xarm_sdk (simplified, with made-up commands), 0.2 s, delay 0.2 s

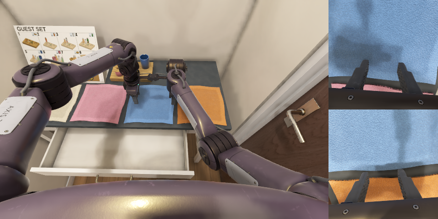R 599 -46 854, 0 0 -100, 100 -3 0, 50. L 603 145 855, 0 0 -100, -100 3 0, 50. Base. Head 0 57. Camera 127 1 1487, 54 0 -84, 0 -100 0
right.set_servo_cartesian([599.5, -46.3, 854.1, 179.9, 0.2, 88.4])
right.set_gripper_position(385)
left.set_servo_cartesian([603.1, 145.1, 854.9, -179.7, -0.2, -91.9])
left.set_gripper_position(384)
base.move(0.0, 0.0, 0.0)
head.move(0.1, 57.3)

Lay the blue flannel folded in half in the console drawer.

right.set_servo_cartesian([599.5, -46.1, 854.1, 179.9, 0.2, 88.4])
left.set_servo_cartesian([602.4, 118.1, 855.6, -179.7, -0.3, -91.9])
base.move(0.0, 26.9, 0.0)
head.move(0.2, 57.3)
